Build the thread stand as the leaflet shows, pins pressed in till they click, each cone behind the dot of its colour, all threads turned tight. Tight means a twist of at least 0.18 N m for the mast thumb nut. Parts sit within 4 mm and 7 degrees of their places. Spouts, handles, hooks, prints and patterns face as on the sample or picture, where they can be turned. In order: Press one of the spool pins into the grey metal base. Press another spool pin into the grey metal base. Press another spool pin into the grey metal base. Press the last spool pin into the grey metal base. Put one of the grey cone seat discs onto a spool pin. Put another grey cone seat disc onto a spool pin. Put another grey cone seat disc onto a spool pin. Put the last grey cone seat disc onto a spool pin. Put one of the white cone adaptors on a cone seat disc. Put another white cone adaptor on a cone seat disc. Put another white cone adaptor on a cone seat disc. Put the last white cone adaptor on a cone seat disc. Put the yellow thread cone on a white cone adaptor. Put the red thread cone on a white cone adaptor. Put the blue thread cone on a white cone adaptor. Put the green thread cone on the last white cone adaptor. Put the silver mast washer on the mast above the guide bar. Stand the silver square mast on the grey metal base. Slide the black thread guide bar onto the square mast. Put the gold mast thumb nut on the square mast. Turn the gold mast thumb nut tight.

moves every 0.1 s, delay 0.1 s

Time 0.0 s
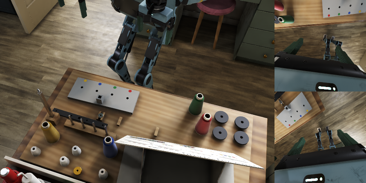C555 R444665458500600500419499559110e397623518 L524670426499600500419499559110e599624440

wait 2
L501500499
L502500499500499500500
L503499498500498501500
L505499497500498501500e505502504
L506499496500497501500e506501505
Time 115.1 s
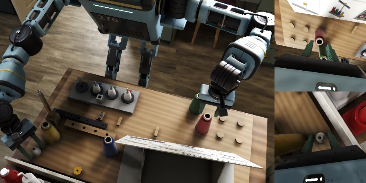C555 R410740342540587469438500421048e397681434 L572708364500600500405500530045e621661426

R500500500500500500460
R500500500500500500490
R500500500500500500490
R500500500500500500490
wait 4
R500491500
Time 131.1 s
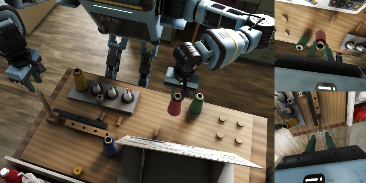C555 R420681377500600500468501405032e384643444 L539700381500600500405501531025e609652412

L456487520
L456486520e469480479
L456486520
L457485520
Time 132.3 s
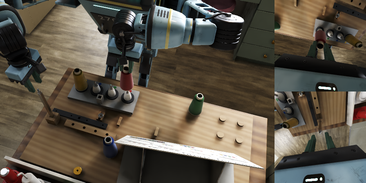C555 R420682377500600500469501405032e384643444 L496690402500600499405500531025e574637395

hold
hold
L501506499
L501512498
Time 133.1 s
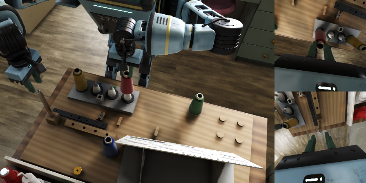C555 R420682377500600500468501405032e384644444 L496700401500600500405500531025e574642393

L500525500
L500521500e500506498
L501515500e499504499
L500509500
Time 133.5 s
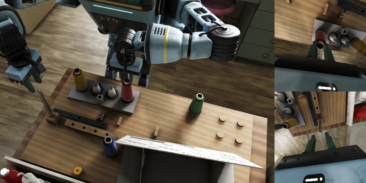C555 R420682377500600500468501405032e384643444 L496709401500600500405500531025e574646392

hold
L500502500
L501502500500500500500
hold
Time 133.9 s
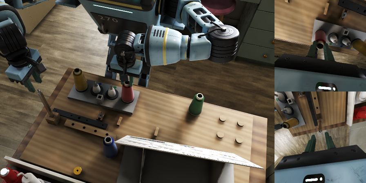C555 R420681377500600500468501405032e384643444 L496710401500600500405500531025e574646392

L500500500
hold
hold
hold
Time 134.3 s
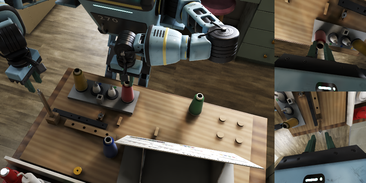C555 R420682377500600500468501405032e384643444 L496710401500600500405500531025e574646392

L500500500500500500510
hold
hold
hold
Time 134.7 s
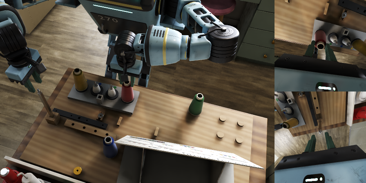C555 R420682377500600500468501405032e384643444 L496710401500600500405500531035e574646392

hold
L500494498500502500500
L499488495500505500500
L497488488500509500500
L495491480500514500500
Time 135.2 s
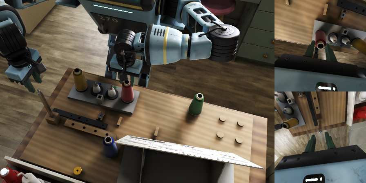C555 R420681377500600500468501405032e384643444 L496707400500600500407500536035e573645392

L494496474500517500500
L493499470499518500509
L493500468499518500500e492503497
L492500466499518501500e490502497
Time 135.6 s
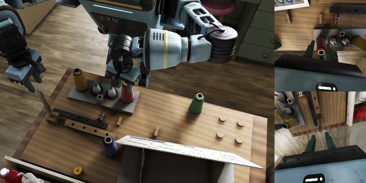C555 R420682377500600500468501405032e384644444 L493705388500600500419500558044e571647391

L492501465499518501500e488505496
L492501465499518500500e487504496
L492501465499519500500
L492501465499519500500
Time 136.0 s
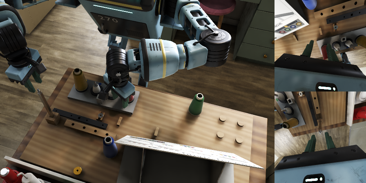C555 R420681377500600500468500405032e384643444 L489705373500600500438500579044e565649389

L493502466500518500500
L492500465499518500500
L492501466499518500500
L492500466499519500500e477501498
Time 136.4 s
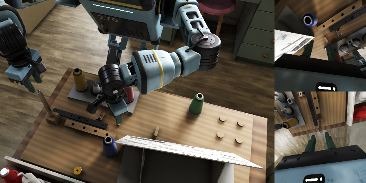C555 R420682377500600500469501405032e384643444 L485706358500600501462500593044e556652387

L492501468499519500500
L493502472499518500500
L495505478499514500500
L497508485499510500500
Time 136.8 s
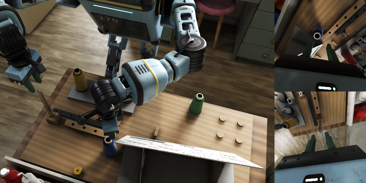C555 R420681377500600500468501405032e384643444 L481706345500600501489499599044e546654387

L498506492499506500500
L499502497
hold
hold
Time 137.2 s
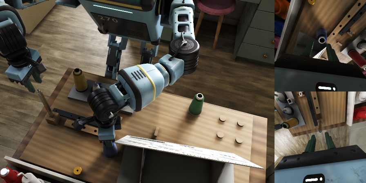C555 R420681377500600500469501405032e384643444 L480708342500600500496500600044e544655387

L498506502
L496513503
L496517503
L497516502
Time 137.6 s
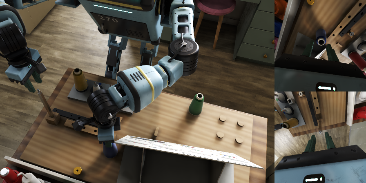C555 R420682377500600500468501405032e384643444 L479713343500600500496500600044e544657387

L498512501
L499506500
L500502500
hold
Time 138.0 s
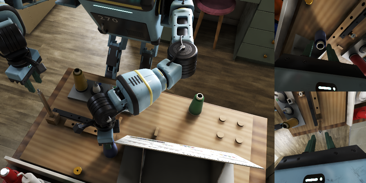C555 R420682377500600500468501405032e384643444 L479716343500600500496500600044e544659387

hold
L500500500500500500460
L500500500500500500460
L500500500500500500463
hold
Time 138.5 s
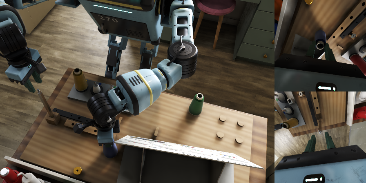C555 R420682377500600500468501405032e384643444 L479716343500600500496500600025e544659387

hold
hold
L500492501
L500483503e502489501
L497472511500499501500e504482501
